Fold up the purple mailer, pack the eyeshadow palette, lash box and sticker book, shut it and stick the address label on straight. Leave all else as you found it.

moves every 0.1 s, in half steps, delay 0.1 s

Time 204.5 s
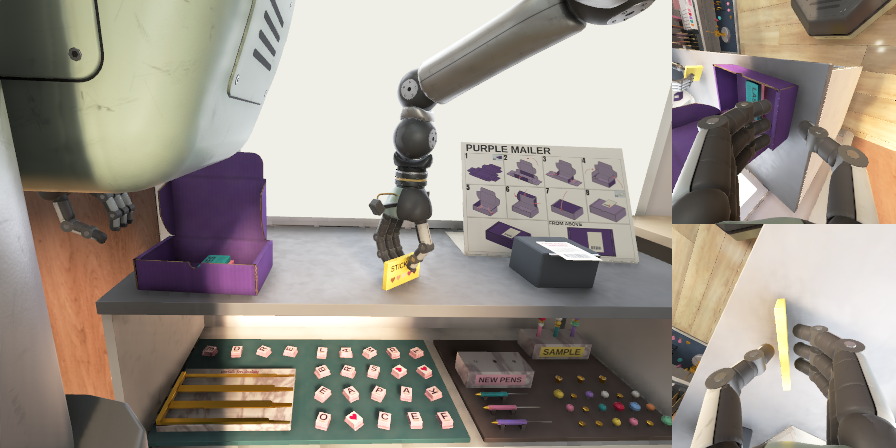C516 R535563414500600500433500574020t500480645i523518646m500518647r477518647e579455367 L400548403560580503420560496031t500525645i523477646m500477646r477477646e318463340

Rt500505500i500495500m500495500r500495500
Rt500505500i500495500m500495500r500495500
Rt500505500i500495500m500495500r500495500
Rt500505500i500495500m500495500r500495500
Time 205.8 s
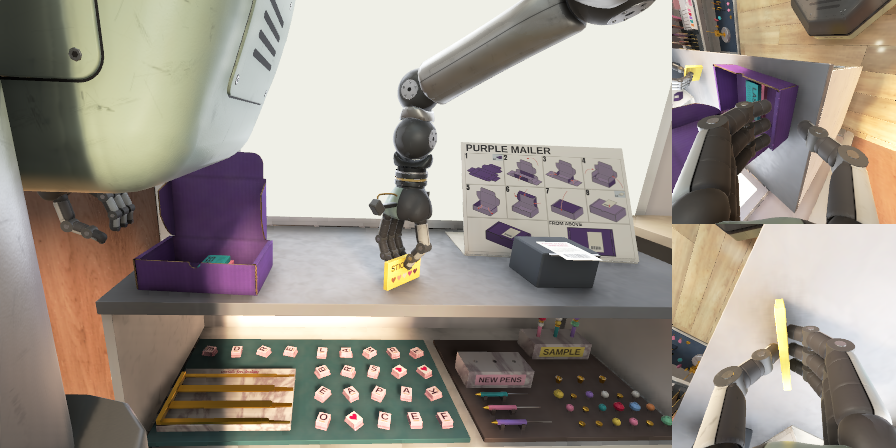C516 R535563414500600500433500574005t500488645i523511646m500511647r477511646e579455367 L400548403560580503420560496031t500525645i523477646m500477646r477477646e318463340

hold
hold
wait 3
R497474497
R493448496
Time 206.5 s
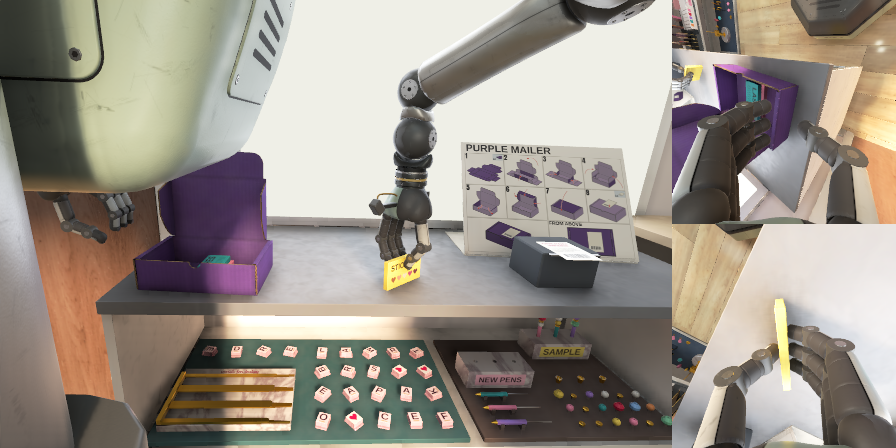C516 R535563414500600500433500574005t500488645i523511646m500511647r477511647e579455367 L400548403560580503420560496031t500525645i523477646m500477646r477477646e318463340

R487424493500498500500e504466493
R477418489500494500500e497460497
R451428482500484500500e486462509
R424448473499474499500e468472528
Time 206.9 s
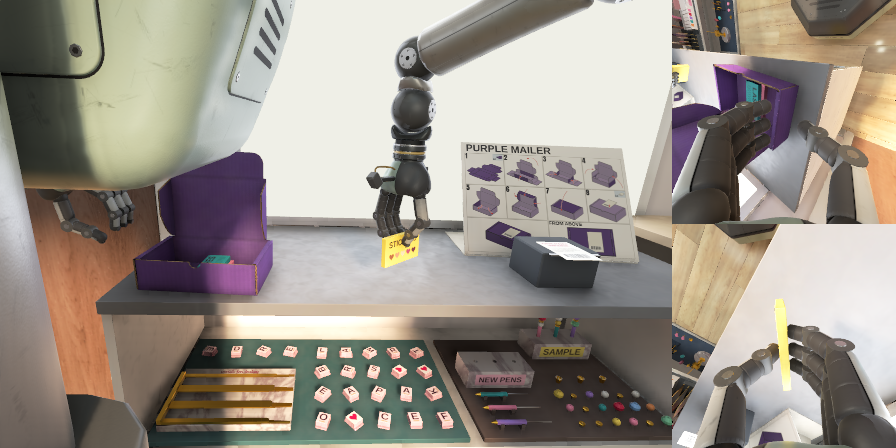C516 R532549413500600501431499573005t500488645i523511646m500511647r477511647e580449365 L400548403560580503420560496031t500525645i523477646m500477646r477477646e318463340

R404470471499464499500e455482543
R398488468500460500500e445484547
R393496465500460500500
R394496467500460500500
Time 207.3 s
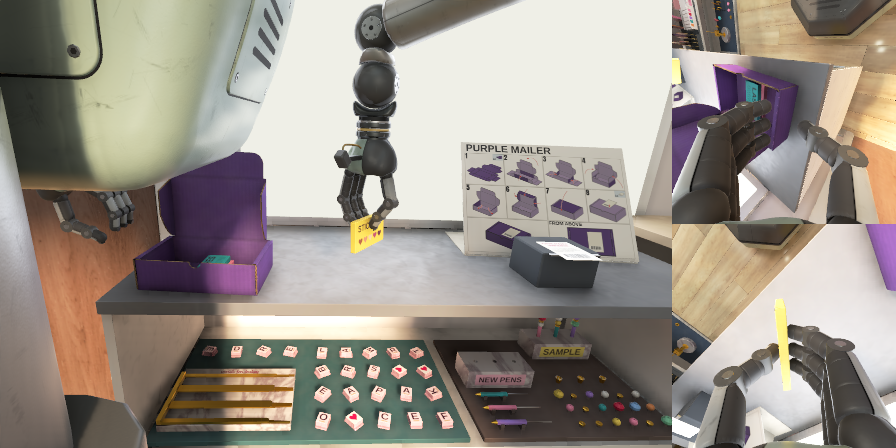C516 R510542407500600500414500550005t500488645i523511646m500511647r477511647e568443375 L400548403560580503420560496031t500525645i523477646m500477646r477477646e318463340

R394496470499462501500e420488551
R397496475499466501500e408472546
R396496482500470500500e402474543
R398498489500476500500e402486537
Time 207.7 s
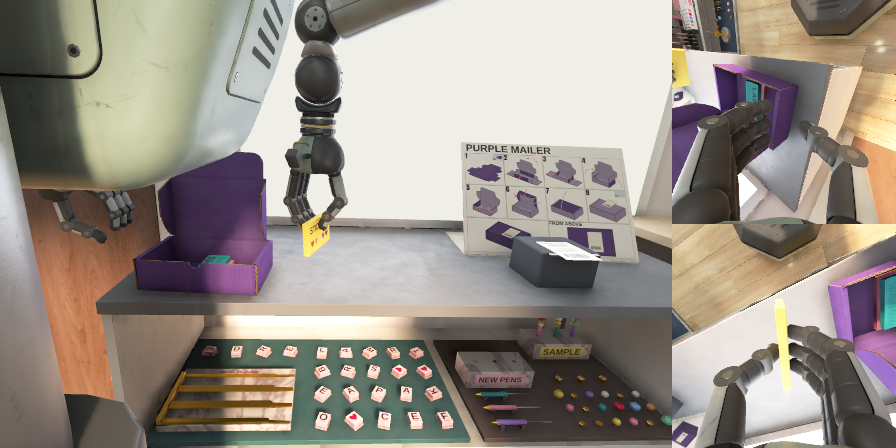C516 R489541402500600500404500528005t500488645i523511646m500511647r477511647e554440383 L400548403560580503420560496031t500525645i523477646m500477646r477477646e318463340

R399500496500480503500
R400500499500482503500
R404500500500484500500
R404500503500486500500
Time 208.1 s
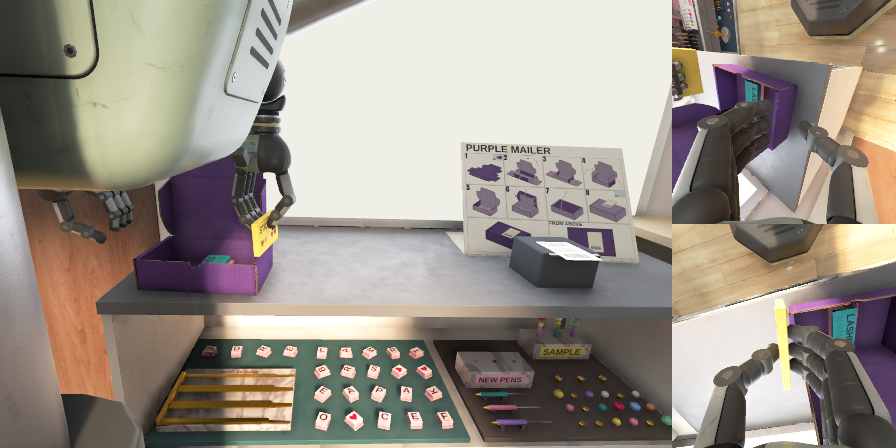C516 R467541401500600500401500512005t500488645i523511646m500511647r477511647e533438390 L399548403560580503420560496031t500525645i523477646m500477646r477477646e318463340

R416502514501490501500e414502507
R429504524501494501500
R443504529
R456504527
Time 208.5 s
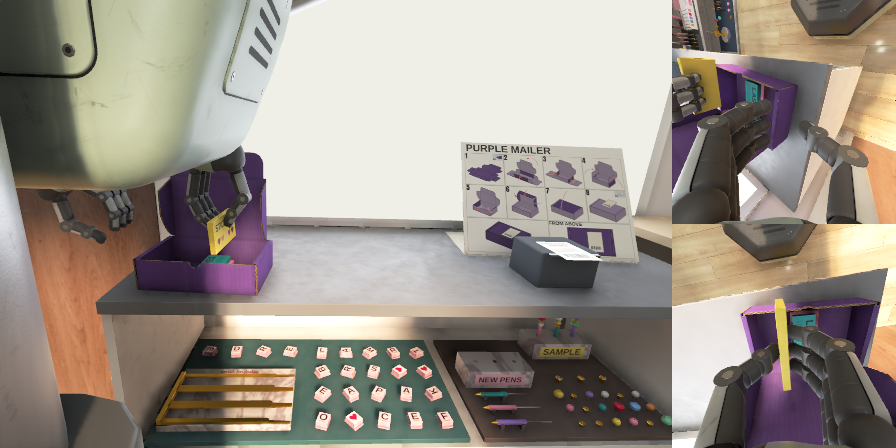C516 R446542405501600500400501504005t500488645i523511646m500511647r477511647e511440393 L399548403560580503420560496031t500525645i523477646m500477646r477477646e318463340

R478502518
hold
hold
hold
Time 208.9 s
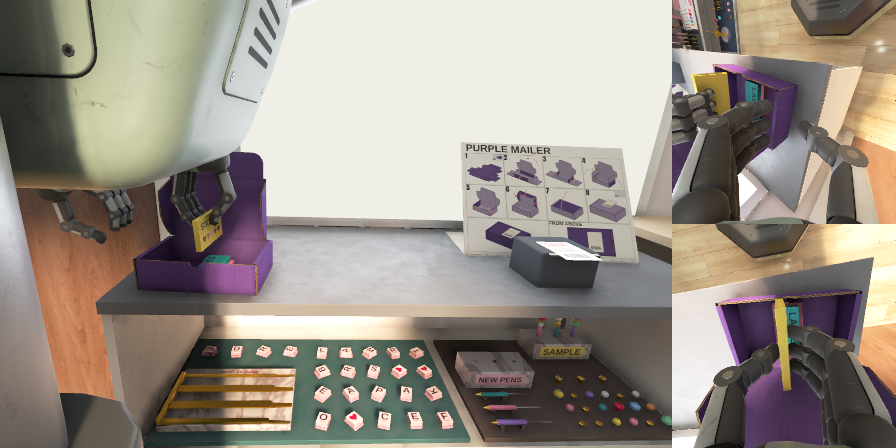C516 R442543408500600500400500504005t500488645i523511646m500511647r477511647e508441393 L399548403560580503420560496031t500525645i523477646m500477646r477477646e318463340

hold
hold
hold
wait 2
R500506511500500489500
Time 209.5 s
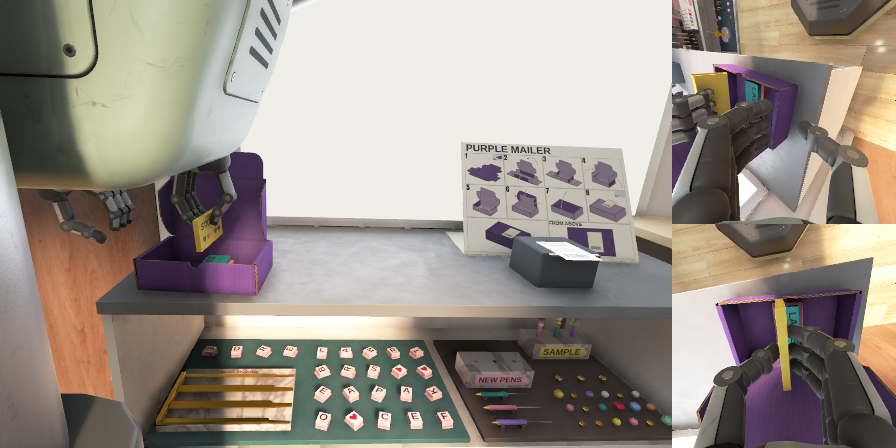C516 R442543408500600500400500504005t500488645i523511646m500511647r477511647e508441393 L399548403560580503420560496031t500525645i523477646m500477646r477477646e318463340

R498516523499500477500
R495526523499500472500
R498534517499500472500t500514494m500490496
R499540507501500476500
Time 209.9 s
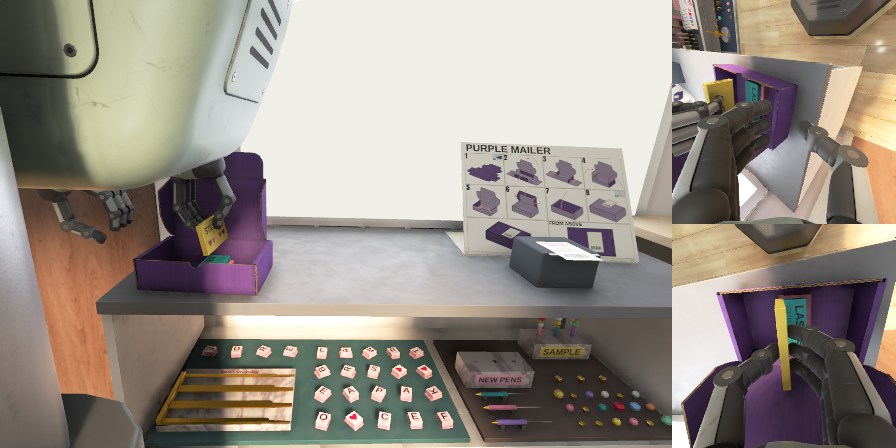C516 R441549413519598499402519504005t500488645i523511646m500511647r477511647e490444390 L399548403560580503420560496031t500525645i523477646m500477646r477477646e318463340

R500540500501500482500
R501530499501500490500
R501520499
R504510498
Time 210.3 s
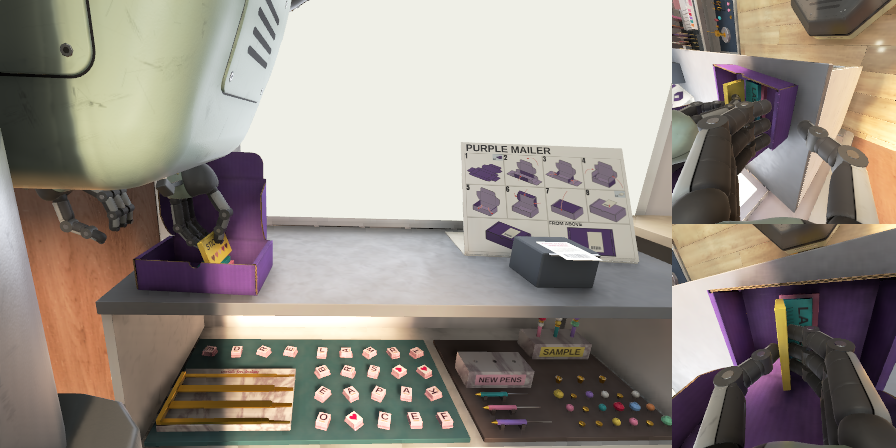C516 R441555414528596499404528504005t500488645i523511646m500510647r477510647e481450388 L399548403560580503420560496031t500525645i523477646m500477646r477477646e318463340

hold
hold
R500498497
Rt500510496i500494498m500493497r500494498
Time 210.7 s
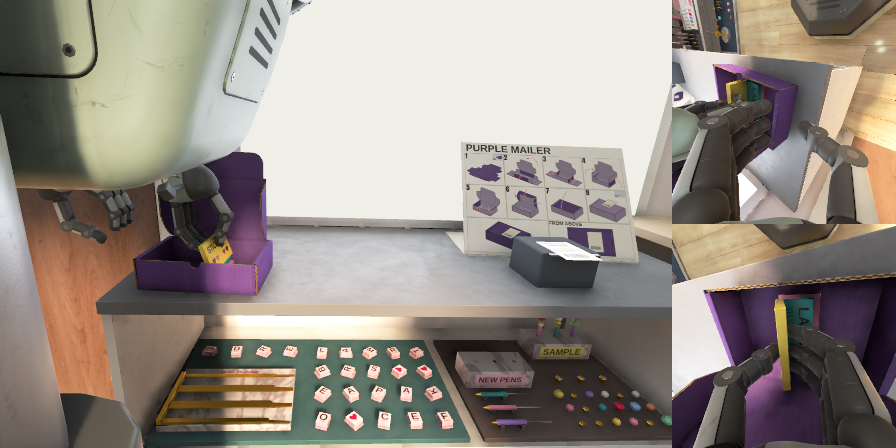C516 R441556414527596499404527504005t500488645i523511646m500510647r477510647e481451388 L400548403560580503420560496031t500525645i523477646m500477646r477477646e318463340

Rt500504499i500498499m500498499r500498499
R500500497t500499500i500501500m500501500r500501500
R497500497
R496500499i500501500m500501500r500501500
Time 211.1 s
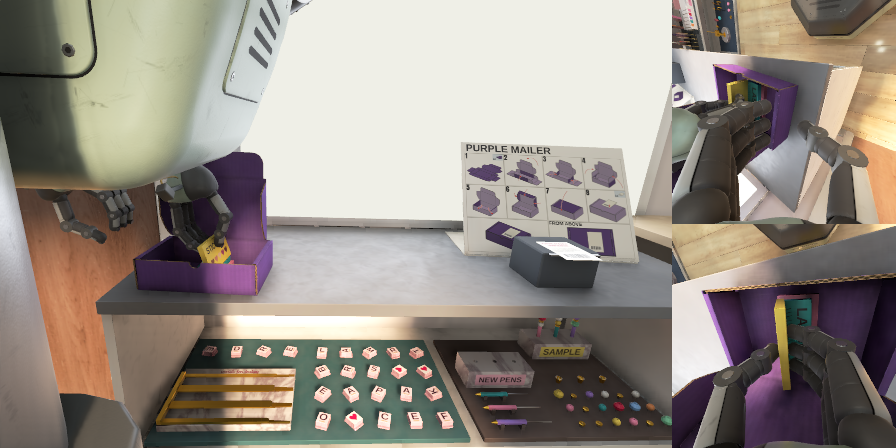C516 R441557413527596499404527504007t500486645i523512647m500512647r477512647e480451388 L399548403560580503420560496031t500525645i523477646m500477646r477477646e318463340

R494500500t500499500
R494502500500500503500t500497500i500503500m500503500r500503500
R494502497500500506500t500493500i500506500m500506500r500506500
R494504497500500506500t500490500i500509500m500509500r500509500
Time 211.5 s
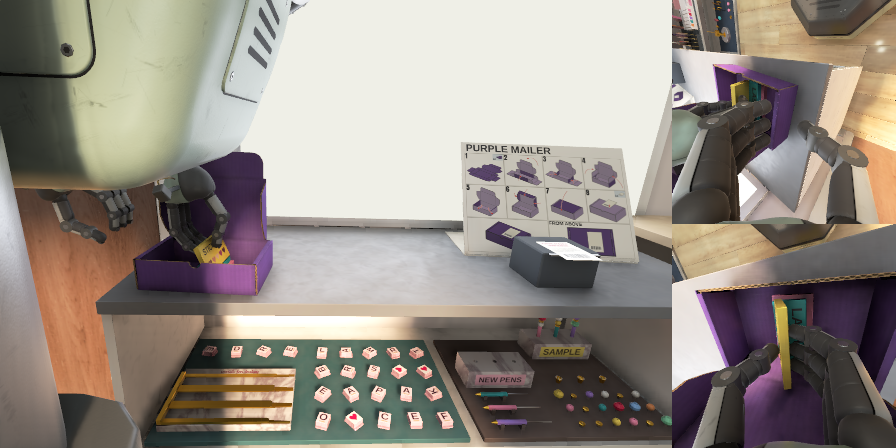C516 R439557414526597499403526504013t500484645i523515647m500515647r477515647e480452387 L399548403560580503420560496031t500525645i523477646m500477646r477477646e318463340

R494504497500500508500t500489500i500511500m500511500r500511500
R496506499500500508500t500488500i500512500m500512500r500512500
R499508499500500508500t500488500i500512500m500512500r500512500
R497510497500500511500t500488500i500512500m500512500r500512500
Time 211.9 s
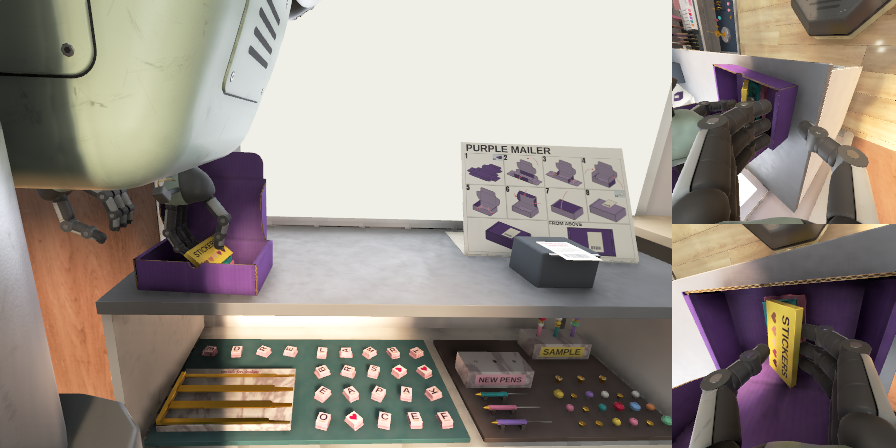C516 R437559414521598499402521504036t500472645i523527647m500526647r477526647e482452388 L400548403560580503420560496031t500525645i523477646m500477646r477477646e318463340

R500510497500500511500t500488499i500511499m500511499r500512499
R500510497502500510500t500490499i500509499m500509499r500509499
R501510499500500508500i500506500r500506500
R501510499500500508500t500496500i500503500m500503500
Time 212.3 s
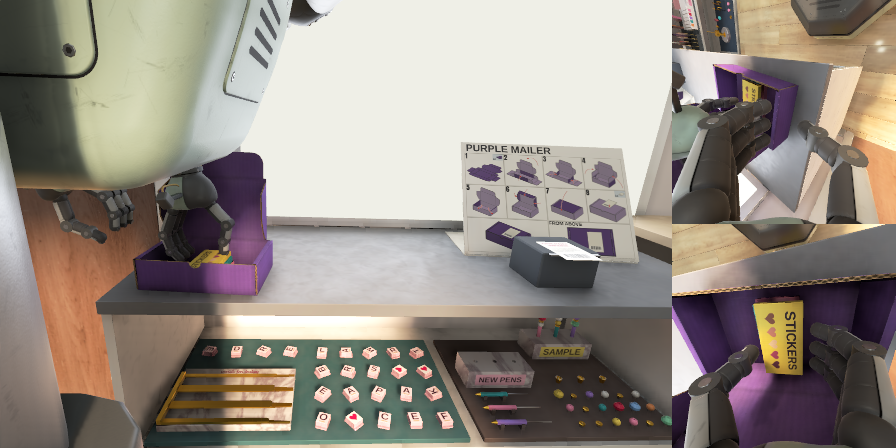C516 R437561414514599500401514504061t500460645i523539646m500539646r477539646e487453390 L400548403560580503420560496031t500525645i523477646m500477646r477477646e318463340

R504510498500500508500
R506510497500500511500e524502506
R507510498500500511500
R506508497500500508500
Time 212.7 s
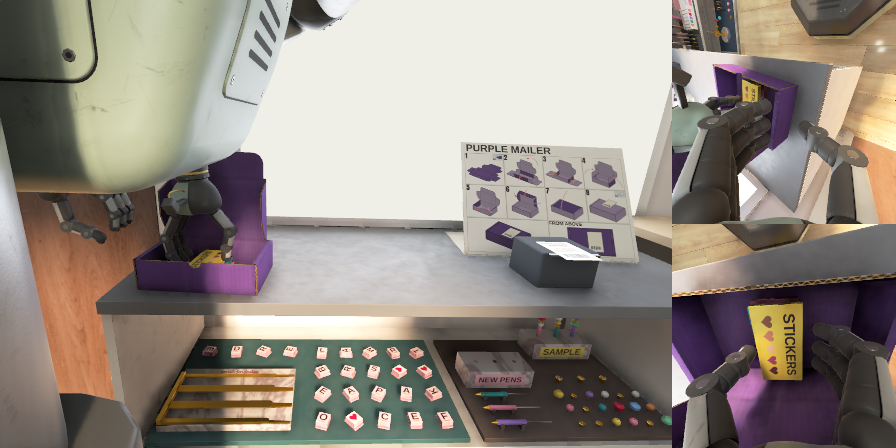C516 R437564414506600500400506504065t500457645i523541646m500541647r477541647e494454392 L399548403560580503420560496031t500525645i523477646m500477646r477477646e318464340

R504506498500500508500
R503504500500500508500
R501498499500500508500
R501492496
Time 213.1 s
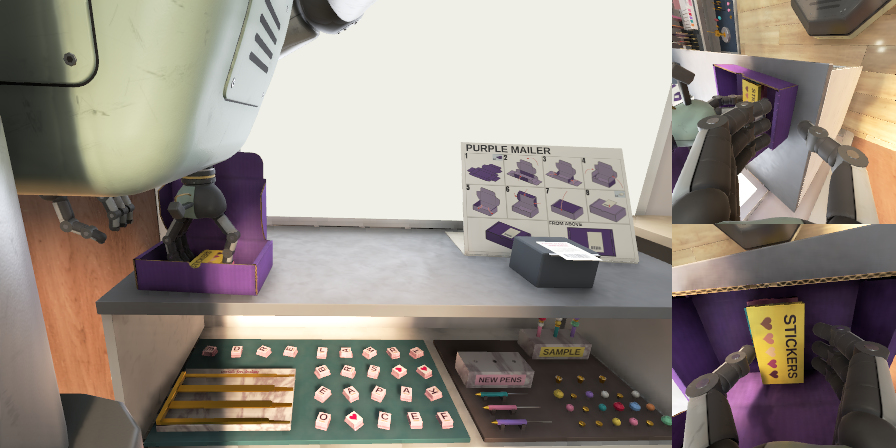C516 R437565414500600500400500504065t500457645i523541646m500541647r477541647e499455393 L399548403560580503420560496031t500525645i523477646m500477646r477477646e318464340

R501480499500500500500
R501466496
R504450493
R507442493
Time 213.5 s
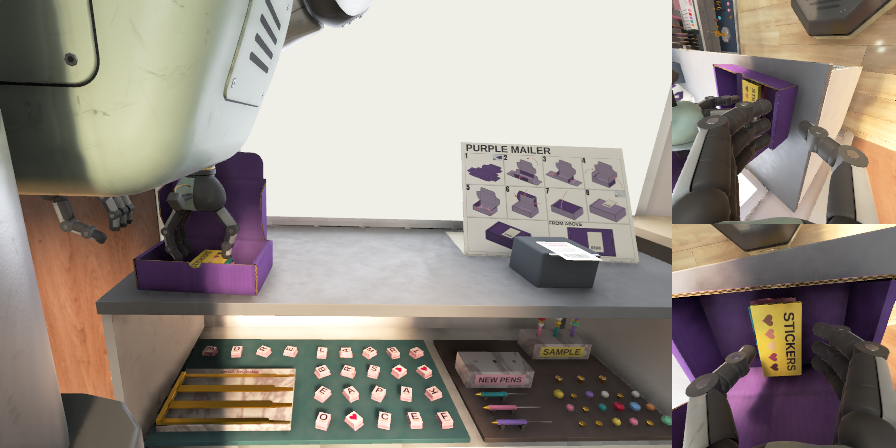C516 R437559413500600500400500504066t500457645i523541646m500541647r477541647e500451393 L399548403560580503420560496031t500525645i523477646m500477646r477477646e318464340

R507458496
hold
hold
hold
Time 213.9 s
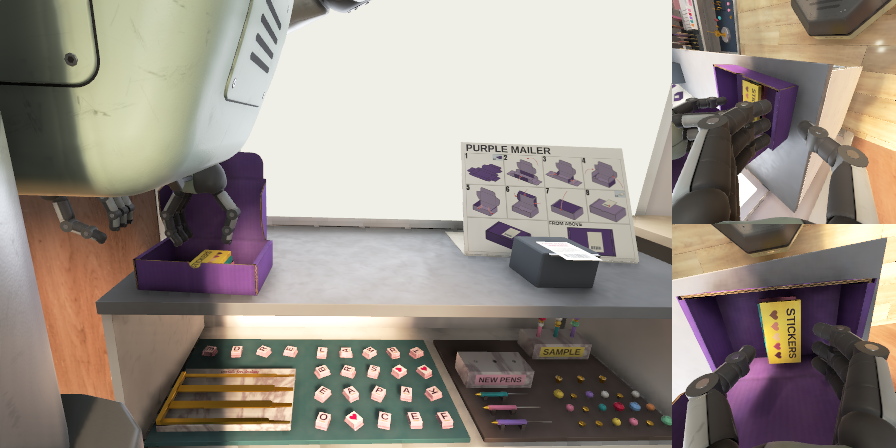C516 R438554413500600500400500504066t500457645i523541646m500541647r477541647e502448393 L400548403560580503420560496031t500525645i523477646m500477646r477477646e318464340

R501476490503488500500t500502500i500498500m500498500r500498500 L503510511500504508500t500502500i500497500m500498500r500497500
R501454482506472500500t500505500i500495500m500495500r500495500 L507524525501506517500t500506500i500494500m500494500r500494500e527492556
R499440483508454500500t500509500i500491500m500491500r500492500 L510534536501508523500t500509500i500491500m500491500r500491500
R500438486511442500500t500511500i500489500m500489500r500489500e501440487 L510538539501510525500t500511500i500489500m500489500r500489500
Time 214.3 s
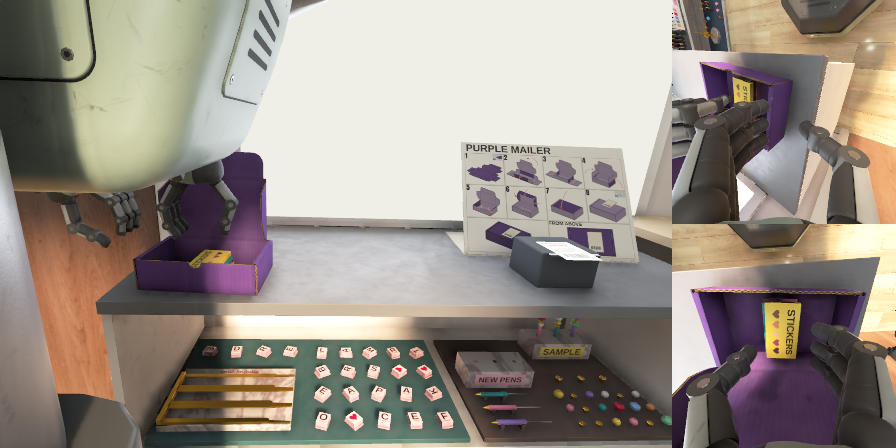C516 R438547411500600503401500490060t500460645i523538646m500538647r477538647e503444393 L400552406554584501416554499037t500528645i523473646m500473646r477473647e321463346

R500432486513434498500t500512500i500489500m500489500r500488500e501432482 L511538535499508524500t500510500i500490500m500490500r500490500
R500432486513434498500t500505500i500497500m500497500r500497500e506438481 L511528527501504520500
R498434490513434498500t500508498i500496499m500496499r500496499e511442480 L512522517501502517500
R497434497513434498500t500501500i500499500m500498500r500498500e512442478 L512516511502500513500
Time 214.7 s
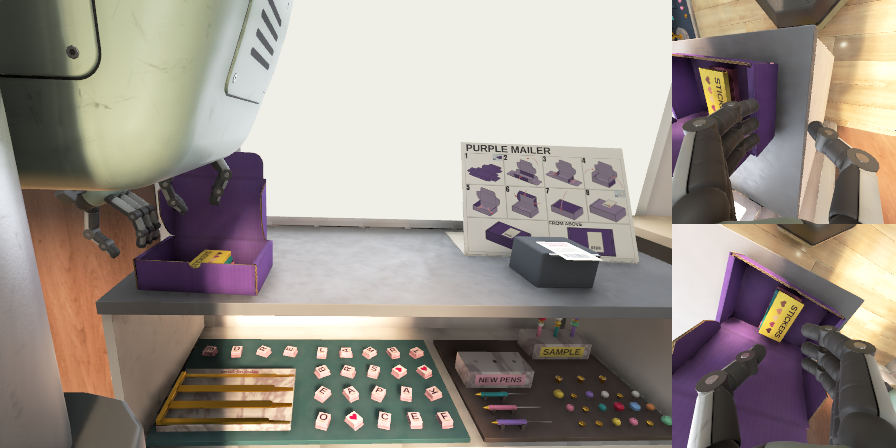C516 R437533408498599512417505445040t500470645i523529647m500528647r477529647e504430389 L402559414540592499408540503058t500538645i523463646m500463646r477463647e330463359

R498430514513432498500t500504500i500496500m500495500r500495500e516446477 L509508505
R497430530510434498500t500503500i500496500e518452478
R495430547510436498500i500498500m500498500 L503506500500500503500
R494430560511436500500t500513496i500494498m500494498r500493498
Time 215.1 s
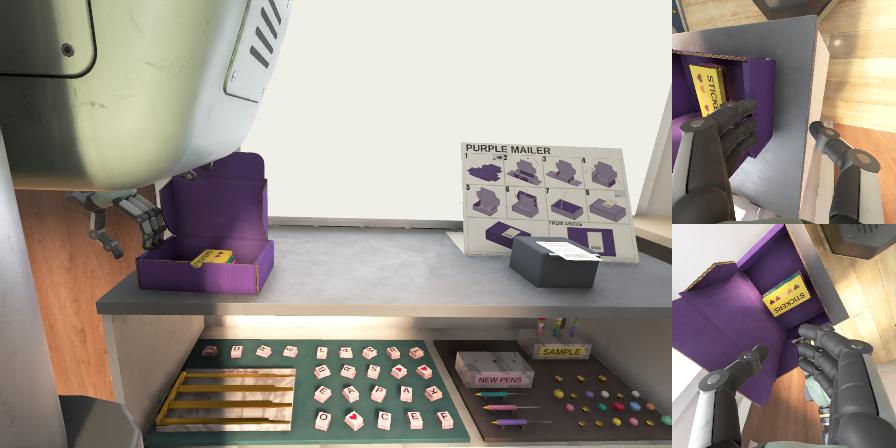C516 R436518413491598518455513412032t500474645i523525646m500524646r477524647e508417384 L403560415537593499407537504060t500539645i523461646m500461646r477461646e333463363

R495444567511438500500t500501500i500498500m500499500r500499500 L501506499i500501501
R498464564510446498500t500505499i500497500m500497500r500496499
R497502547507466498500t500496502i500501501m500502501r500502501 Lm500501501r500501501
R500536527
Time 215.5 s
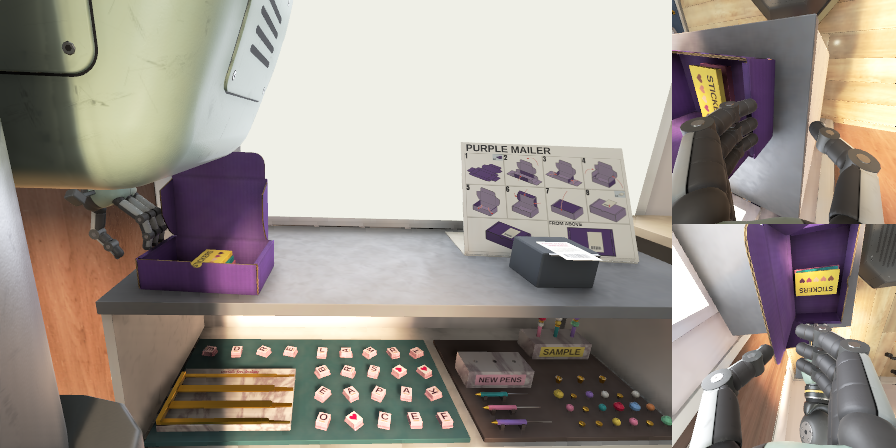C516 R434509427484597521496520402024t500479644i523522646m500521646r477521646e510412382 L403560415537593499407537504060t500539645i523461646m500461646r477461646e333463363

R502552515501498501500e489528515 Lm500502501
R503544511 Li500502501r500502500
R503526506
Rt500499500 Lm500502500
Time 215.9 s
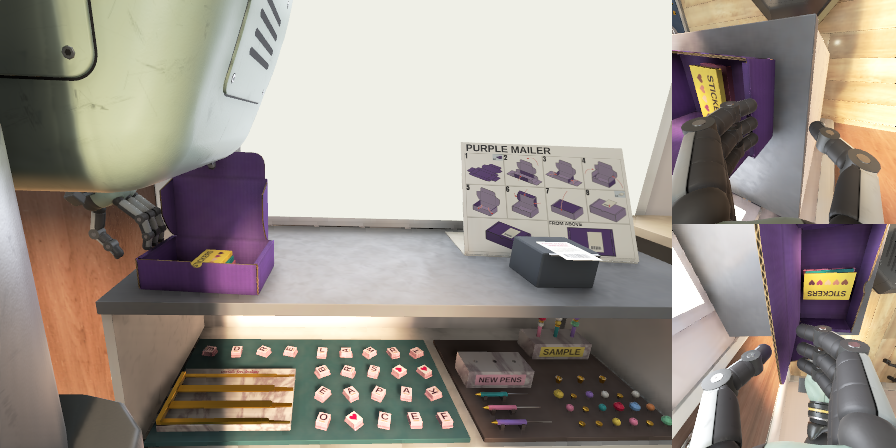C516 R434518430483596521497521402028t500476645i523523646m500523646r477522647e509417384 L403560415537593499407537504060t500539645i523461647m500461647r477461647e333463363

R501500499 Lm500502500
hold
Rt500502500i500499500m500499500r500498500 Li500502500m500502500
Rt500505500i500496500m500495500r500495500 Lr500502500
Rr500495500
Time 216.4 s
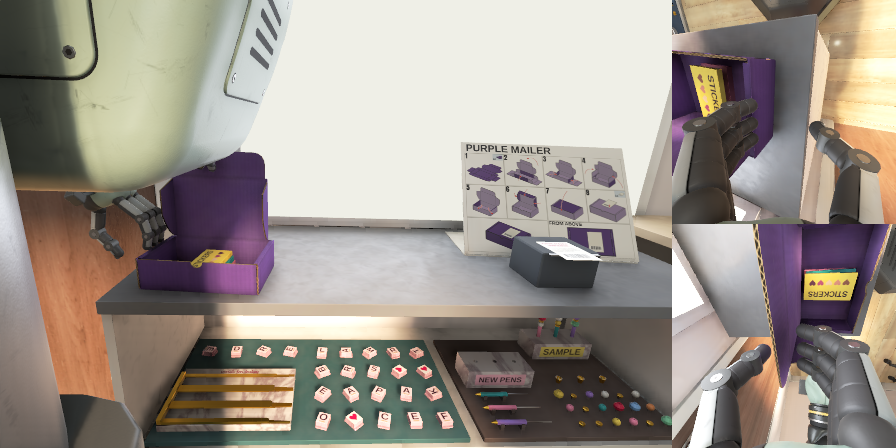C516 R434519430483596521497521402026t500477645i523521646m500521646r477521647e509417384 L403560415537593499407537504060t500539645i523462647m500462647r477462647e333463363

Rt500505500i500496500m500495500r500494500
Rt500505500i500496500m500495500r500494500
Rt500505500i500496500m500495500r500494500 Lm500502500
Rt500505500i500496500m500495500r500494500
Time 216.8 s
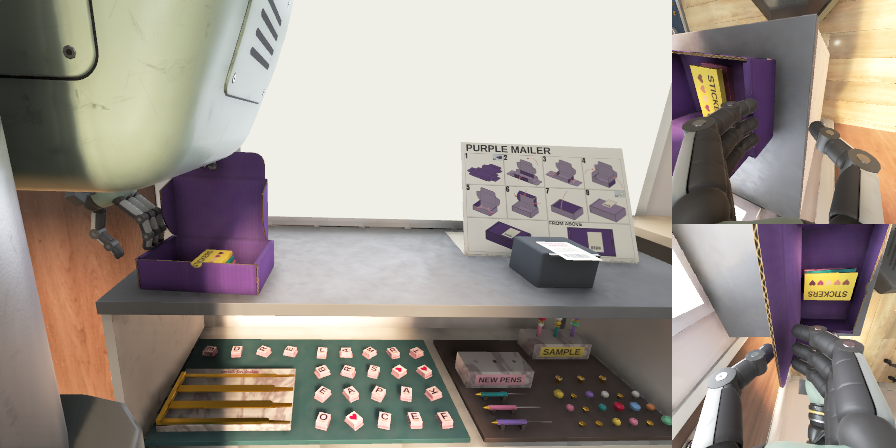C516 R434519430483596521497521402016t500482645i523517646m500516647r477515647e509417384 L403560415537593499407537504060t500539645i523462647m500462647r477462647e333463363

Rt500505500i500496500m500495500r500494500
Rt500505500i500496500m500495500r500494499
Rt500505500i500496500m500495500r500494499
Rt500505500i500496500m500495500r500495500
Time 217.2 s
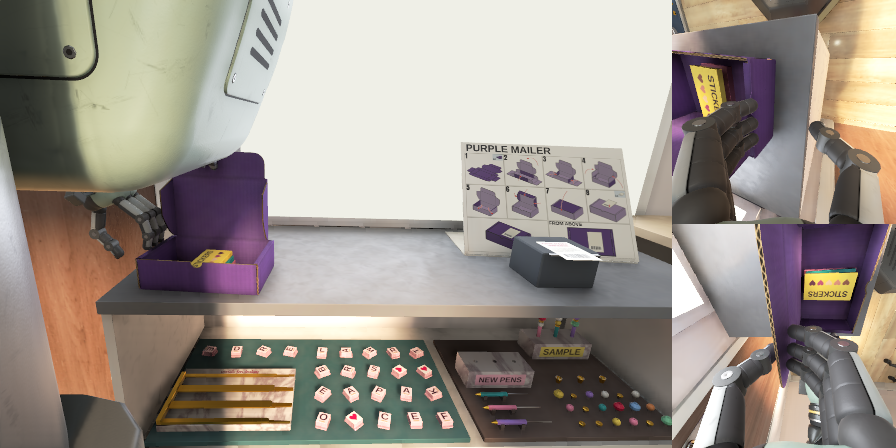C516 R434519430483596521497521402005t500488645i523513646m500510647r477508647e509417384 L403560415537593499407537504060t500539645i523462647m500462647r477462647e333463363

Rt500501500i500496500m500495500r500500501
Rt500499500i500496500m500498500r500501500
Ri500496500m500500499
Ri500495500
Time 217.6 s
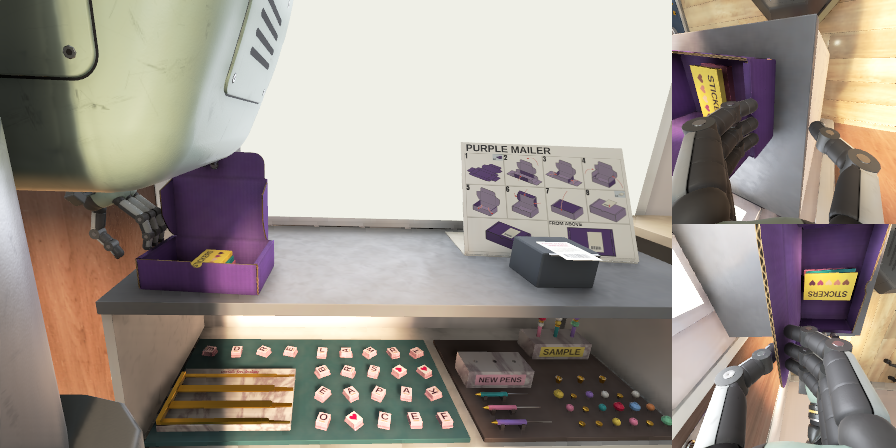C516 R434518430483596521497521402002t500488646i523509647m500507647r477507647e509417384 L403560415537593499407537504060t500539645i523462647m500462647r477462647e333463363

Rt500511496i500497499m500494498r500494498
Rt500521490i500493496m500489496r500489495
Rt500527484i500488493m500486494r500485493
Rt500525486m500486494r500487494
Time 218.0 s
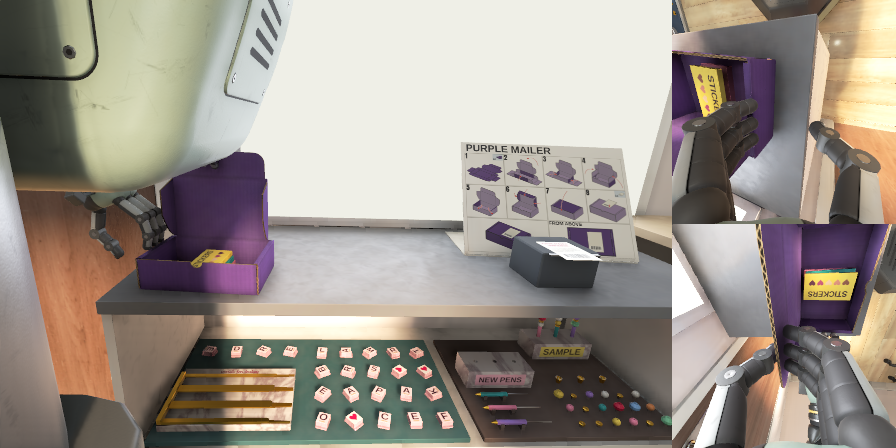C516 R434519430483596521497521402000t500490645i523507646m500506646r477505646e508417384 L403560415537593499407537504060t500539645i523462647m500462647r477462647e333463363

Rt500524486 Li500502500
Rr500487494
Rm500486493
hold
R503498497503500500500
R503500491517500499500 Lr500501499
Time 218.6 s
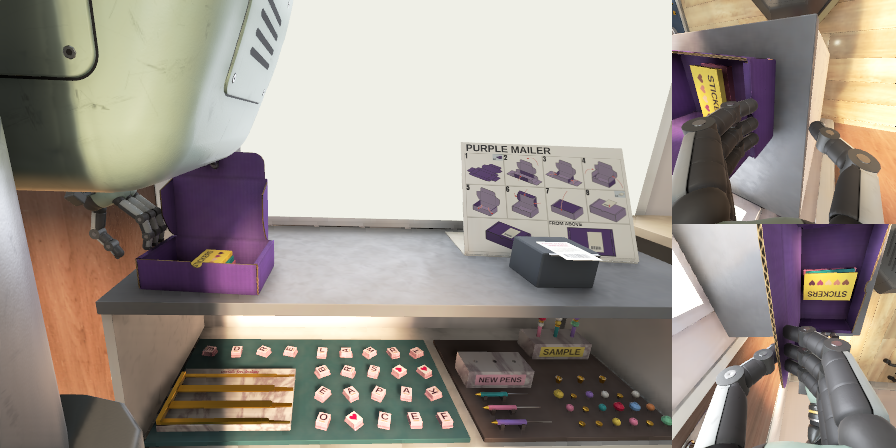C516 R434519430483596521497521402000t500490645i523507646m500506646r477505646e509417384 L403560415537593499407537504060t500539645i523462646m500462647r477462647e333463363

R501500484531500499500
R502502480537500499500
R502504486540500499500
R501508499540500499500 Lm500502500r500499501
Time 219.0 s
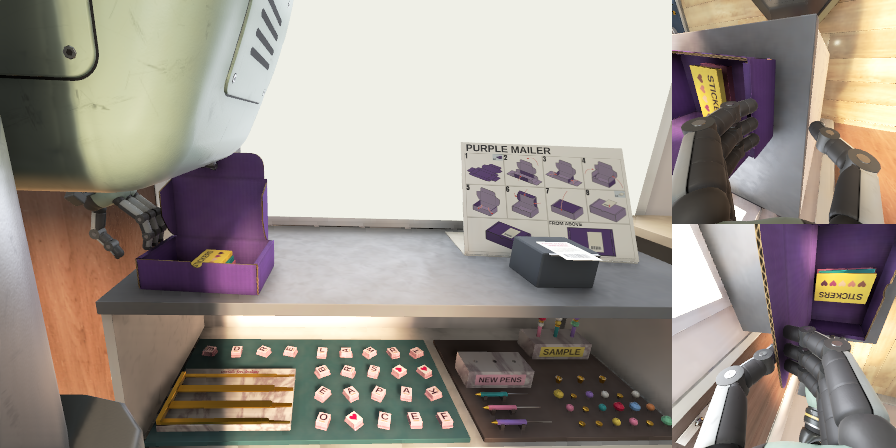C516 R434519428484590541497541409000t500490645i523507646m500506646r477505646e508415383 L403560415537593499407537504060t500539645i523462646m500462647r477463646e333463363

R502512510540500499500
R504518520538500497500
R504526525537500499500
R504536528534500499500i500489496m500487495r500490496
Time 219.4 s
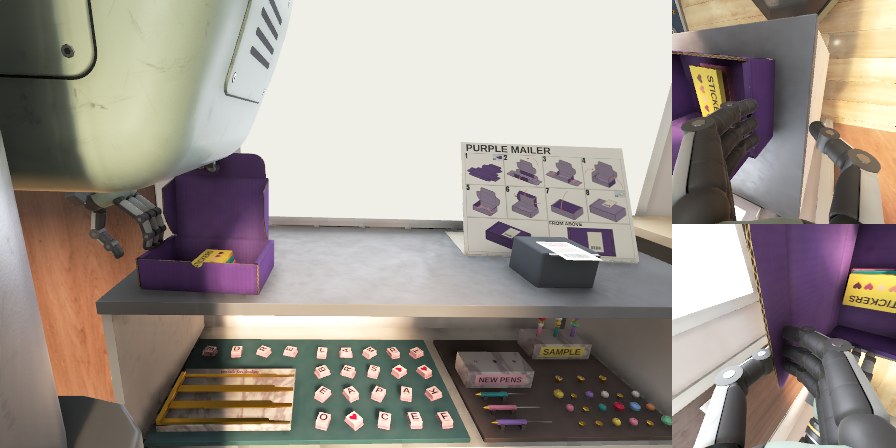C516 R434520431485574565497566425000t500488645i523506645m500505645r477503645e501415382 L403560415537593499407537504060t500539645i523462646m500462647r477463646e333463363

R504544528530500498500e464562524 Lr500498500
R504550525524500498500e478578532
R504548520520500499500i500492497m500489495e487576529 Li500503501m500503500
R502534510511500500500e491550516 Lr500498501
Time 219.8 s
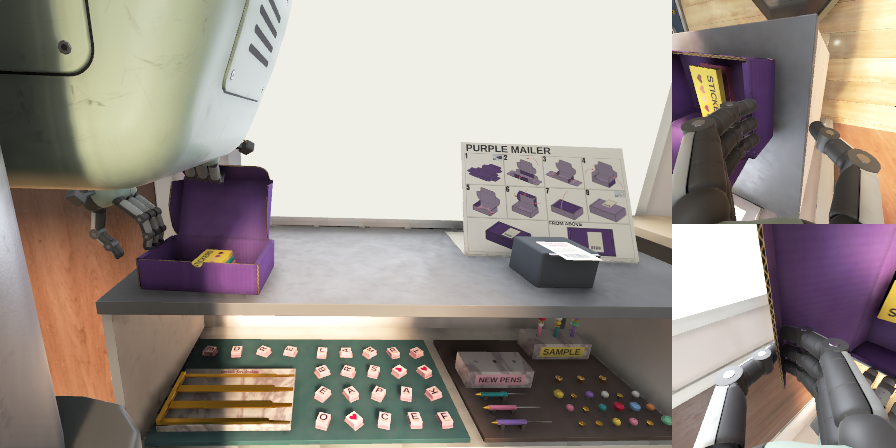C516 R434527437485559579498580440000t500489645i523504645m500504646r477504646e494425385 L403560415537593499407537504060t500539645i523461646m500461646r477463646e333463363

Rr500488494e496522507 Lr500497501
hold
Li500504500
Lm500503500
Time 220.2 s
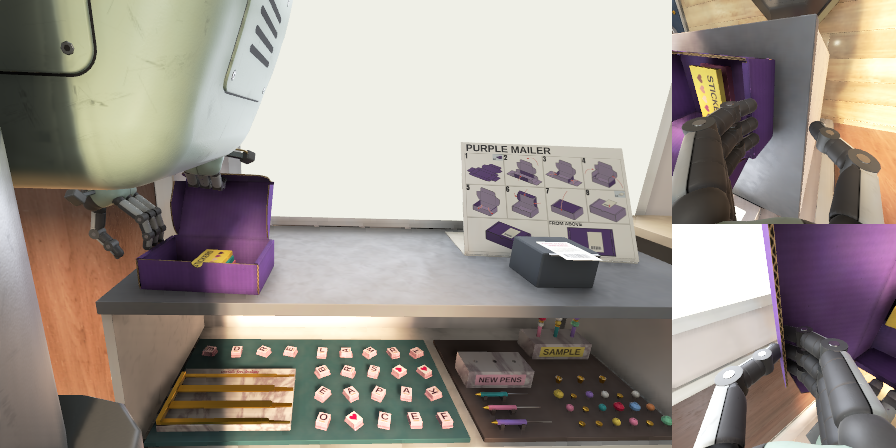C516 R435529438485556582498583444000t500489644i523504646m500504646r477505647e493430387 L403560415537593499407537504060t500539645i523461647m500462647r477463647e333463363

R503506497t500519490i500495497m500490495r500490495
R501496490492500500500t500507497i500498499m500497498r500496498e519506506
R501486482486502500500t500499500i500501500m500501500r500501500e539506511 Lr500496500
R501480476483502501500e537496507
R502478474482500499500i500501500m500501500r500501500 Li500505500
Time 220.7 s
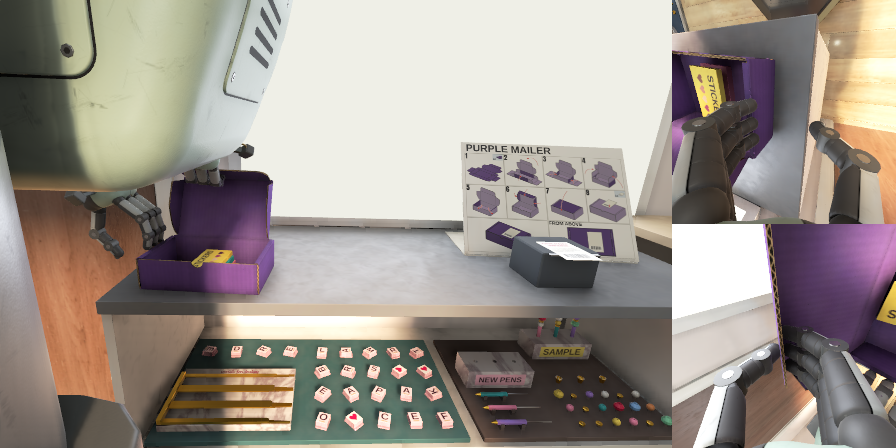C516 R434527435485560578498579439000t500488645i523505646m500505646r477506647e497431388 L403560415537593499407537504060t500539645i523461647m500462647r477463647e333463363

R502478474482500499500t500500499i500501500m500501500r500501500 Lm500503500
R502480477483500501500t500498500i500503500m500503500r500503500
R501486487t500493500i500509500m500508500r500508500 Lr500495500
R503492494494500500500t500488500i500514500m500512500r500513500
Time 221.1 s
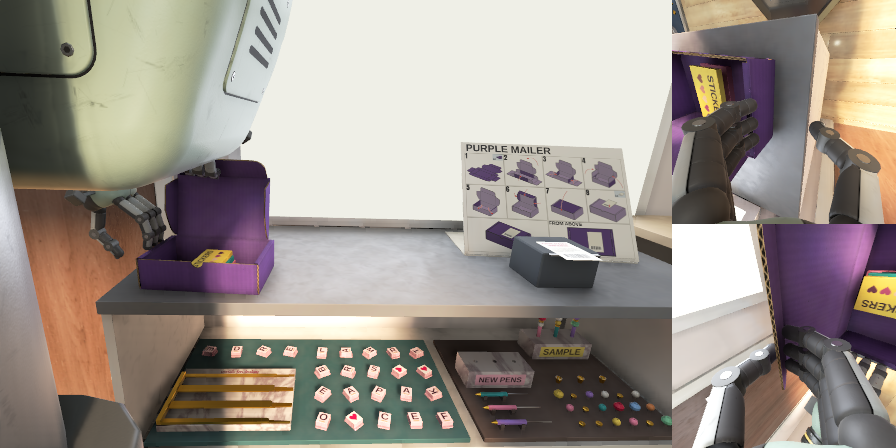C516 R434522430485569571498571430004t500486645i523507646m500507646r477508647e503426388 L403560415537593499407537504060t500539645i523461647m500462646r477463646e333463363

R502484486489500500500t500488500i500514501m500514500r500514500
R502470474480502501500t500489500i500512501m500513500r500513500
R502462466475502501500t500494500r500508500 Lr500495501
R502464469476500499500t500498500
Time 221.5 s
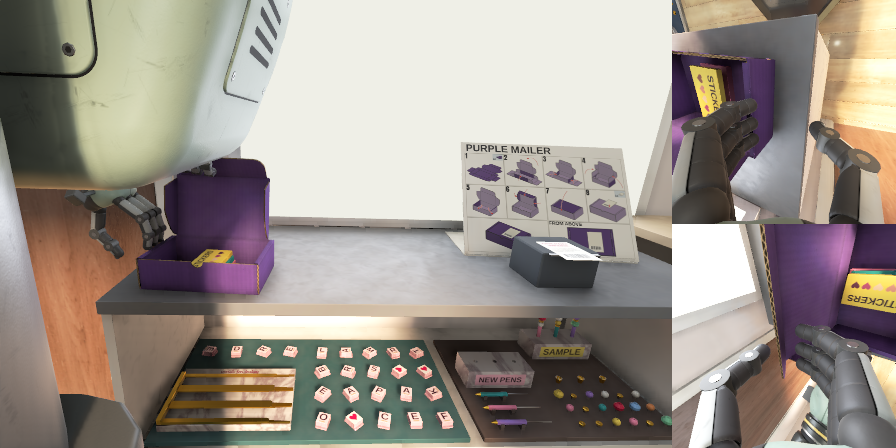C516 R434518426485576563497563423031t500473645i523523647m500522646r477523647e506423387 L403560415537593499407537504060t500539645i523461647m500462646r477463646e333463363

R501478482486500500500 Li500506500
R501492493494500500500
hold
Lm500504500
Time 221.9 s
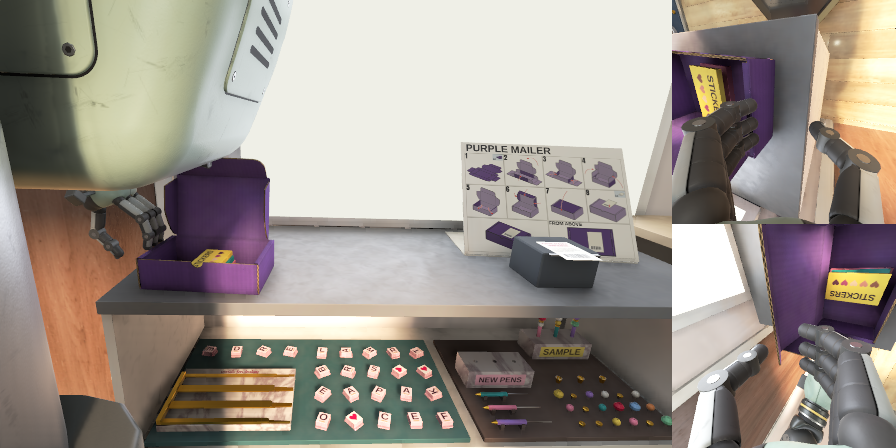C516 R434514423485582556497556417035t500472645i523525647m500525646r477525647e510421386 L403560415537593499407537504060t500539645i523461647m500462646r477463646e333463363

R502496504496500499500 Li500506499
R504486523477506489500 Lr500494500
R506478541455512480500e467494494
R504484548444510481500e444494489
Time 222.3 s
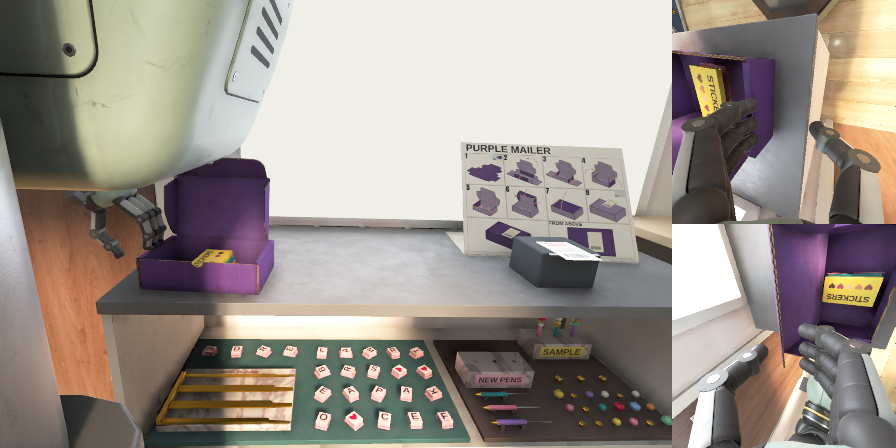C516 R435513426491588546498546411035t500472645i523525647m500525646r477525647e509420386 L403560415537593499407537504060t500539645i523462646m500462646r477463646e333463363

R502496548444506486500e427500487 Li500506500r500493501
R501506542450504492500e418520492
R502518527460502499500
R502528504472502501500
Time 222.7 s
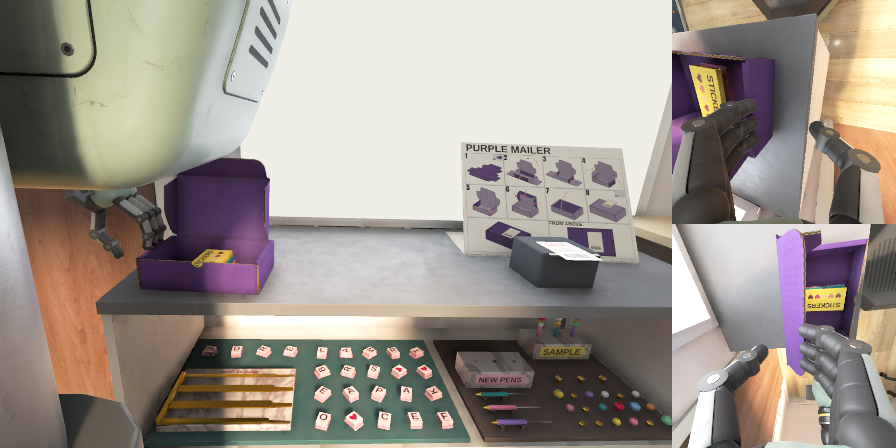C516 R435513435501600509496509400035t500472645i523525647m500525646r477525647e495421384 L403560415537593499407537504060t500539645i523461646m500461646r477462646e333463363

R504522479487500502500
R501514458 Li500507500
R502510448500500500500
R501516449497500500500
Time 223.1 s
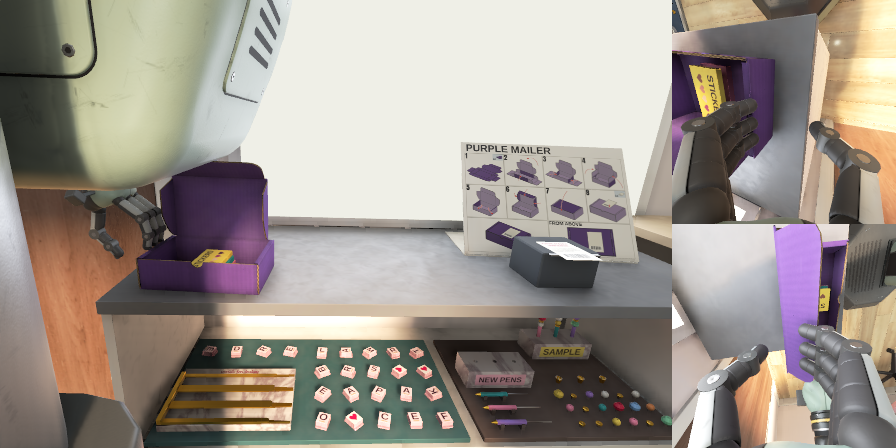C516 R435518428500600500496500400035t500472645i523525647m500525646r477525647e494425385 L403560415537593499407537504060t500539645i523462647m500462647r477463647e333463363

R501528455492500500500
R500538462489500500500 Lr500493501
R500546470486500500500i500501500r500501500
R501550476483500501500
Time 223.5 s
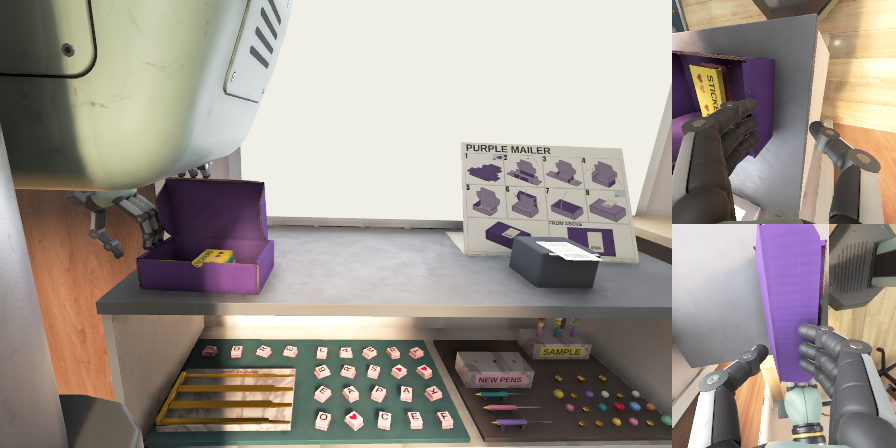C516 R434524421500600494496494400035t500472645i523525647m500525646r477525646e496427387 L403560415537593499407537503060t500539645i523462647m500462647r477462647e333463363

R502552477483500501500
R502550474
R503546470510500498500 Li500507500
R503542467528500499500
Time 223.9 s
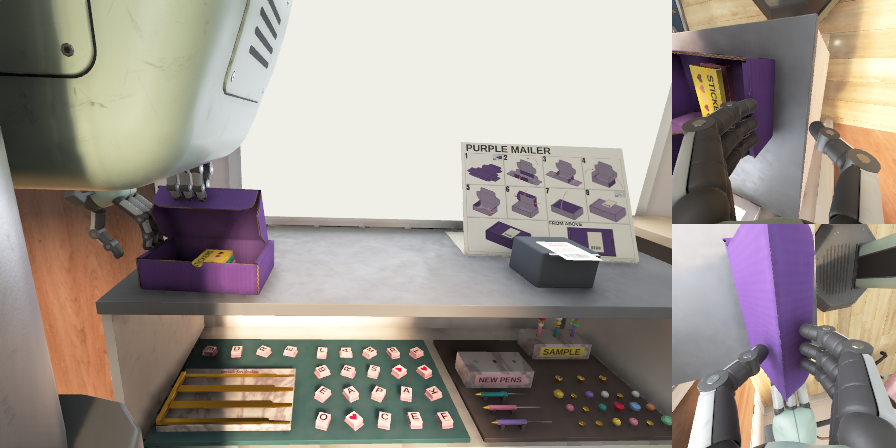C516 R434534415500599485496485401036t500472645i523526647m500526646r477527646e495435389 L403560415537593499407537503060t500539645i523462647m500462647r477462647e333463363

R502540466540500499500i500499500 Lr500492500
R502536469542500499500m500498501r500498500
R500536473542500499500i500498500
R501536476544500500500 Lm500504500r500494500
